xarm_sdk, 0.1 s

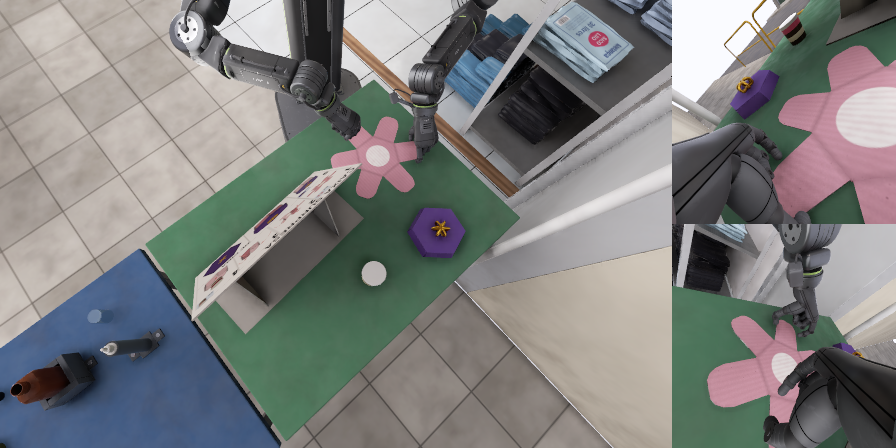R 533 -67 863, -2 -4 -100, 49 87 -5, 15, tips 14 20 101, 14 59 105, 6 37 56, -8 34 51, -18 34 46. L 605 122 806, 0 0 -100, -100 8 0, 40, tips 12 -3 98, 13 -75 99, 5 -37 62, -8 -34 56, -18 -33 50. Base. Camera 1005 -240 1652, -27 10 -96, 26 96 2
right.set_servo_cartesian([533.1, -67.0, 863.1, -177.3, 0.1, 150.4])
right.set_gripper_position(163)
right.move_thumb(13.7, 19.8, 100.9)
right.move_index(13.8, 58.9, 105.0)
right.move_middle(5.5, 36.8, 55.7)
right.move_ring(-8.1, 33.7, 50.6)
right.move_little(-17.6, 33.7, 45.6)
left.set_servo_cartesian([605.1, 121.7, 806.2, 180.0, -0.1, -94.6])
left.set_gripper_position(420)
left.move_thumb(12.2, -3.4, 98.4)
left.move_index(12.7, -75.0, 99.1)
left.move_middle(5.0, -36.6, 62.1)
left.move_ring(-8.3, -33.7, 55.9)
left.move_little(-18.0, -32.6, 50.3)
base.move(0.0, 0.0, 0.0)

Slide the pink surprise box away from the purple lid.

right.set_servo_cartesian([532.5, -67.2, 863.4, -177.3, 0.1, 150.4])
right.set_gripper_position(305)
right.move_thumb(12.7, 9.9, 93.5)
right.move_index(12.7, 70.3, 93.6)
right.move_middle(5.5, 36.8, 61.7)
right.move_ring(-8.2, 33.7, 53.3)
right.move_little(-17.4, 32.8, 48.3)
left.set_servo_cartesian([604.0, 121.7, 795.1, 179.9, 0.0, -94.5])
left.set_gripper_position(323)
left.move_thumb(12.8, -11.2, 91.5)
left.move_index(13.2, -65.9, 91.3)
left.move_middle(5.2, -36.6, 62.6)
left.move_ring(-8.3, -33.8, 56.2)
left.move_little(-17.8, -32.7, 50.7)
base.move(0.1, -0.1, 0.0)
